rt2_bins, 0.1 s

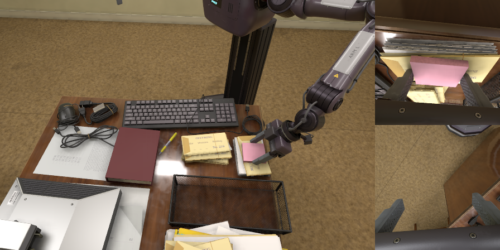R 443 -319 310, 0 0 -100, 0 100 0, 110. L 410 455 41, 41 -42 -81, 70 71 -1, 75. Camera 932 691 790, -43 -48 -76, -75 66 1

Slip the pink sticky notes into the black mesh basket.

0 128 128 128 128 128 128 0 127 128 132 128 128 128 90
